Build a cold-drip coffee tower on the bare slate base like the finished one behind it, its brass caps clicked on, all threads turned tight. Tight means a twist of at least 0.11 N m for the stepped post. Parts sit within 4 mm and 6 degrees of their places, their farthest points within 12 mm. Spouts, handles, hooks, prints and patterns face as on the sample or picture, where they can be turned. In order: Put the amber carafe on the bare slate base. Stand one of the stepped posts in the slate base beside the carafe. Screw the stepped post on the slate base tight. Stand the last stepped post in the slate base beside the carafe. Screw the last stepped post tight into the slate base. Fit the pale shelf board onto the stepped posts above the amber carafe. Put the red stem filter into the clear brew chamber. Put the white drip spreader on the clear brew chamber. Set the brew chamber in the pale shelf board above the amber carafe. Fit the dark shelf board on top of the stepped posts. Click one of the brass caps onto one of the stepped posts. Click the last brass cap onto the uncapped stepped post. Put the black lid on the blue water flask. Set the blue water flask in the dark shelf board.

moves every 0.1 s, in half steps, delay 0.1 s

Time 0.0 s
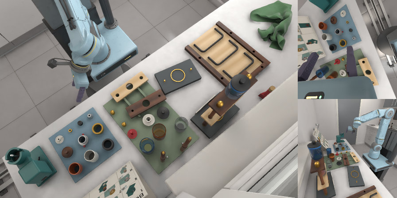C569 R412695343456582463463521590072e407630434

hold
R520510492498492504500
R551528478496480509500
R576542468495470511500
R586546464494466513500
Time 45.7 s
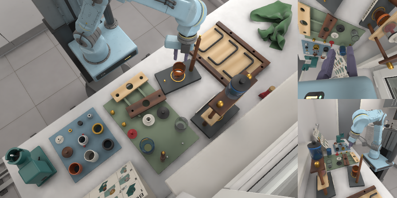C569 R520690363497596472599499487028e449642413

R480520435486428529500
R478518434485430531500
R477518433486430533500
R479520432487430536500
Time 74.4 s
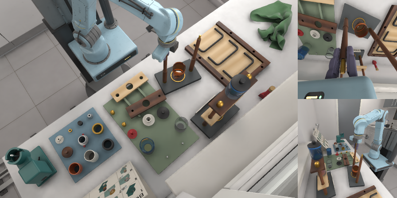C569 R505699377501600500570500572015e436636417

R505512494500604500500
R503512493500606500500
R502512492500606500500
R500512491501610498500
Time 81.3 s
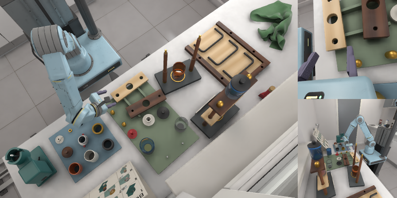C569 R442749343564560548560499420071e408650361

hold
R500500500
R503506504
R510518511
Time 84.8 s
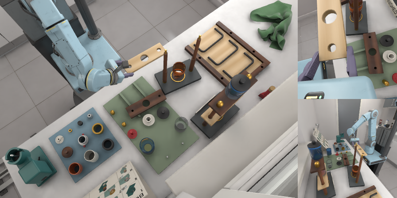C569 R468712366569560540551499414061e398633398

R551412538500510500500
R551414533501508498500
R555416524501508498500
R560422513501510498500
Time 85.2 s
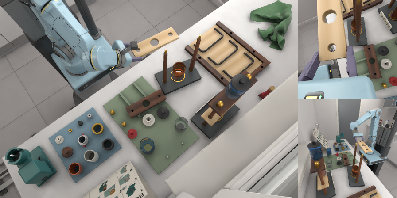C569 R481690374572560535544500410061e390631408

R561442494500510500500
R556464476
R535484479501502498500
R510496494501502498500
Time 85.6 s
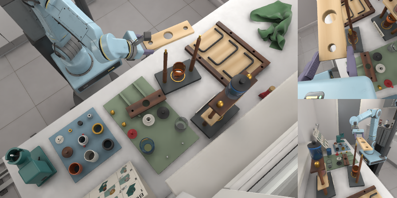C569 R492682371573560532540500408061e395632406

hold
hold
hold
hold
R519502493
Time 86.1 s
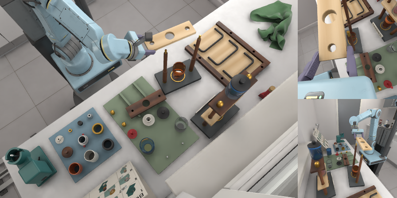C569 R492681371574560532540500408061e395632406

R537506489
R545510486
R541506489
R539504488
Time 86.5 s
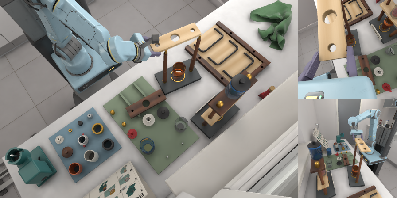C569 R498683369573560532540500408061e400633403

R537508489
R523514493
R507518499498500499500
R499522502
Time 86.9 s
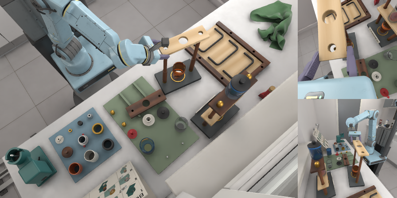C569 R506685367573560532540500408061e406635399

R499522502
R500522500
R500522500
R500522500
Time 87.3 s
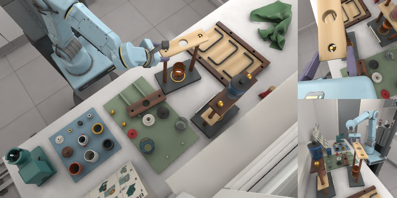C569 R506690367573560531540499408061e407635399

R500520500
R498512499
hold
hold
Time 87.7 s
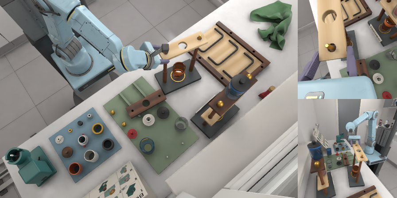C569 R506694367573560531540499408061e408635398

hold
R500528500
R500560500
R501576498
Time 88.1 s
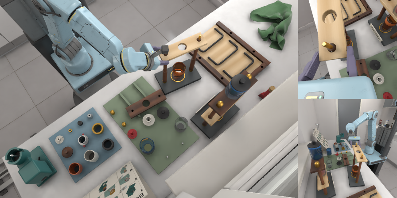C569 R506700367574560531540499408061e410636397

R500574500
R499572502
R500574500
R500574500
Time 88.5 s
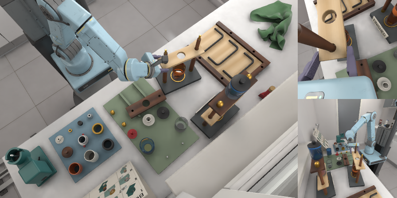C569 R506714367574560531539499408061e414638393

R498570499
R498556499
R500536500
R499520502
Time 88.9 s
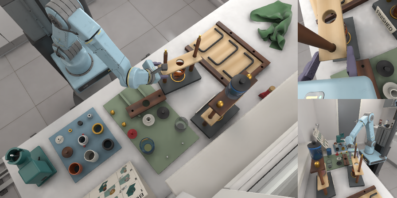C569 R506728367574560531540499408061e420642388

R500508500500500500511
R500502500
hold
hold
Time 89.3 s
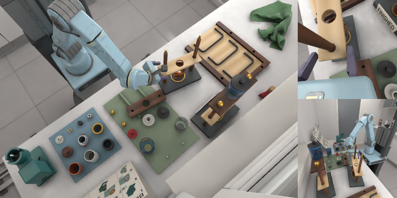C569 R506729367574560531539499408072e422643387

hold
R503500495
R504500491
hold
hold
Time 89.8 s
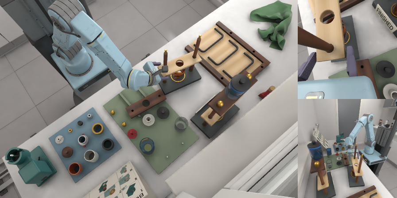C569 R506729366574560531539499408072e422643386

R500500500
hold
R495498497
R468490487
R440482473
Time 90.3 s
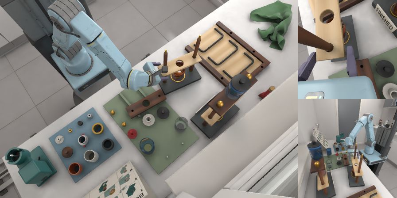C569 R505729365573560531540499408072e422643386

R430478462502504501500
R434484457503506504500
R447490454502516510500
R461496457503526517500
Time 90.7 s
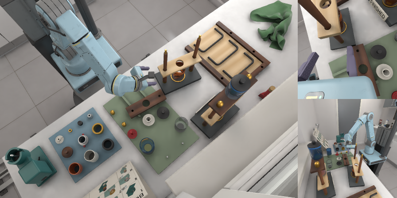C569 R491725357574561529536501407072e413640386

R470500457506530520500
R471504450506530520500
R470510443505530518500
R468514442505528518500
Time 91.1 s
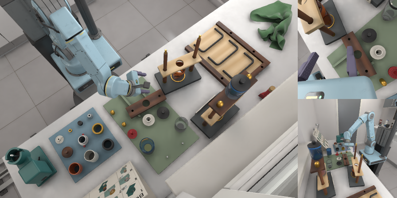C569 R483726345568572514511509401072e410638389

R472516449505528518500
R479514461505528518500
R481514466504530520500
R480514464506532520500
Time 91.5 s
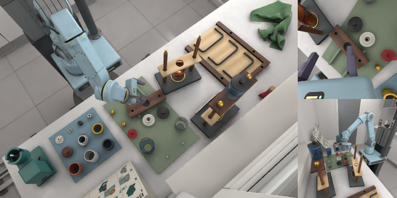C569 R478729336561579505491513401072e412639388

R480514464506530520500
R480516464504530520500
R477518460504530520500
R474518461505530518500
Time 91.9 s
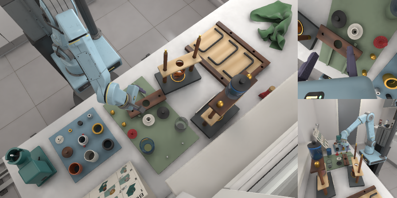C569 R473732328548587495467513407072e416640388

R475520459507530519500
R474520461506530520488
R473520458504530520500
R473520458504532520475
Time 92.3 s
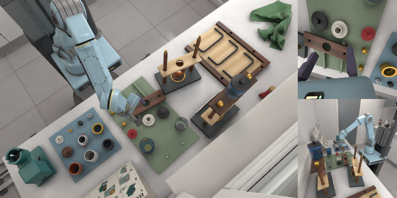C569 R468736319533594490445511417069e423644387

R475520459504530520500
R475520459506530520483
R473518458507530519500
R475518464505528518500
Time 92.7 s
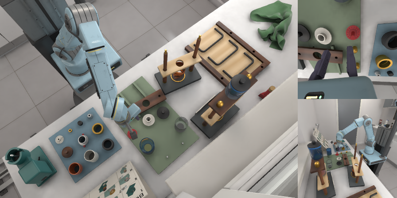C569 R462740310517598488426504432035e432650385

R484512477501518512500
hold
R500498500500500500500
hold
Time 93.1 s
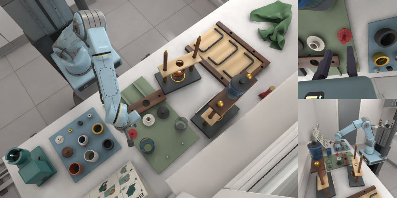C569 R459742306509599488419500441035e438654382

hold
R501520498
R502538496
R503542495
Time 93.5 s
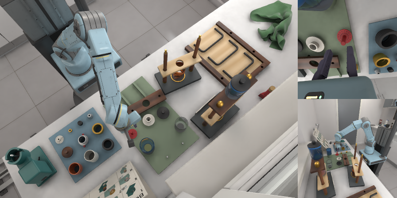C569 R460746306509599488420500441035e439656381

R502534496
R504520500
R509508504
hold
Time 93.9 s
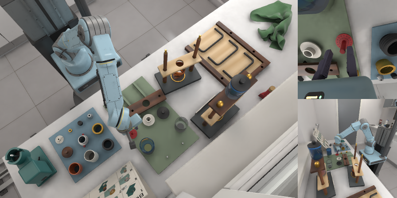C569 R461751306509599488419500441035e441658379

hold
R500500500500500500465
hold
hold
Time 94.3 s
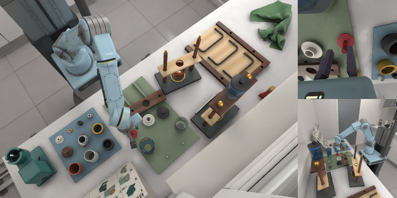C569 R461751306509599488420500441027e441658380

hold
hold
hold
hold
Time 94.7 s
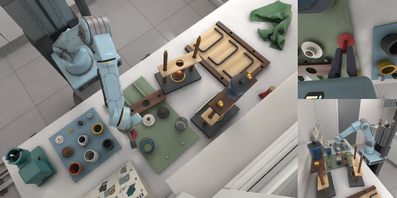C569 R461751306509599488420500441011e441658380

hold
R502474501
R511448501
R539438506500496500500
R570446507500490500500
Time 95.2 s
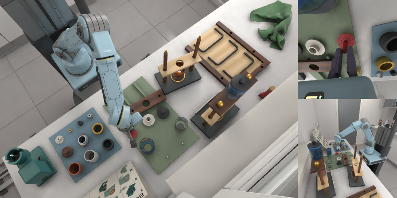C569 R462746306509599488420500440011e440656381

R587454509500488500500
R590458510500488500500
R590464510500488500500
R593466509500488500500
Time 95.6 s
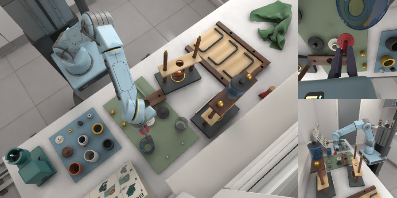C569 R479735308510599489425500434011e444658385

R593468509500488500500
R595470510500486500500
R595478510500488500500
R595484510500488500500
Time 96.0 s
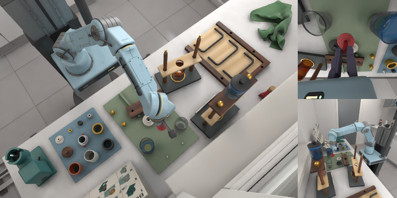C569 R502727311510599490432500426011e453668382

R587490509500490500500
R570494507501492498500
R540498504
R513500502
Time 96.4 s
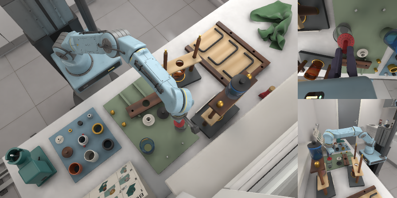C569 R518725312511599491437500422011e458677377

hold
hold
R501508498
R501518498498498499500
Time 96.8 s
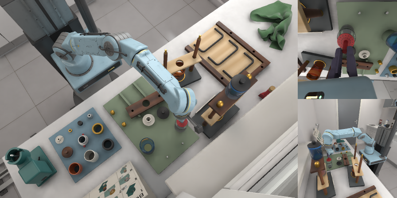C569 R520725313511599492437500422011e459679377

R500522500
R499516502
R500518500
R501522498
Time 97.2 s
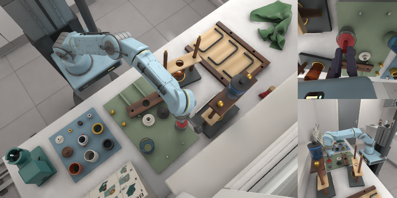C569 R520729313512599491438500421011e459679378

R500534500
R500544500
R500552500
R500550500
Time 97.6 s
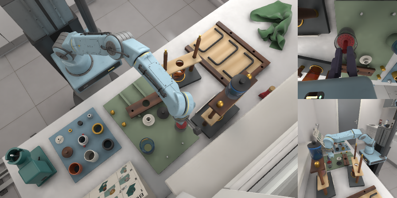C569 R520736312512599491438500421011e461680378

R500538500
R500528500
R500514500
hold
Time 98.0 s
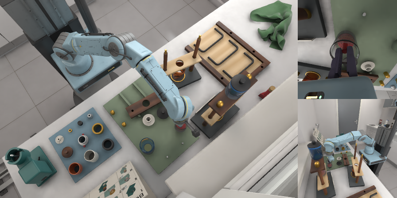C569 R520745312512599491438500422011e462682379

hold
R500502500500500500510
R500502500500500500506
hold
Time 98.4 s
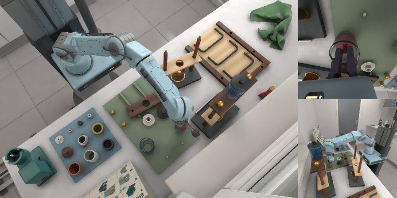C569 R520745312512599491438500421014e462682379

hold
hold
R497500496
hold
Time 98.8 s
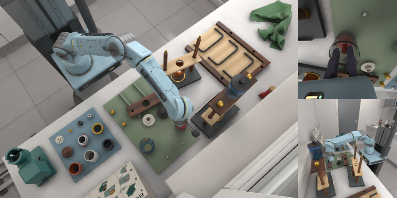C569 R520745312512599491438500421017e462682379

hold
hold
R500478500
R498458499
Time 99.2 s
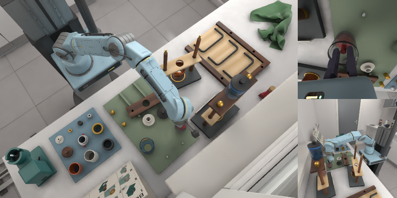C569 R520745312512599491438500421017e462682378

R490448502
R482450505501500498500
R471462510506498487500
R465478512508496475500
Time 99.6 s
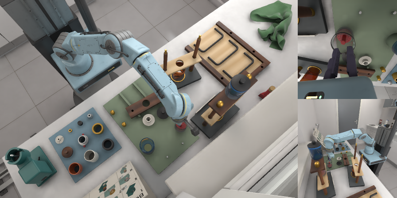C569 R517734313514599492438502421017e457674380

R458486513506496469500
R454490518503498466500
R445496518499502466500
R438502519493504468500
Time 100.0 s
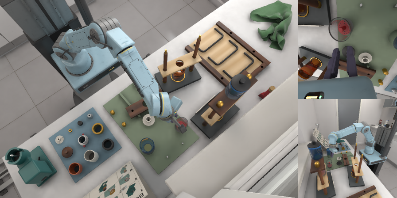C569 R509732315534594496442517420017e447662382

R428516521484506474500
R417530520476508482500
R420540519471508495500
R430544513471508504511
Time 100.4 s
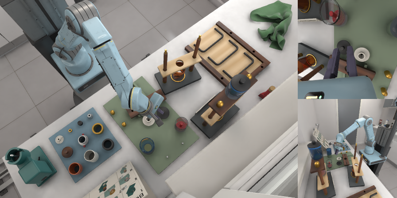C569 R493735320551584483442519420017e431648386

R451534510477506507500
R469520505486504506500
R485514504490500506500
R486512502490500506500
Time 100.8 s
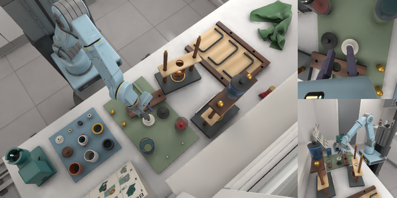C569 R482742322547582466439503421028e424644387

R486512502491500505500
R486510502492500503500e487498489
R481514502493502505510e494498495
R485518508496500505500e517502515
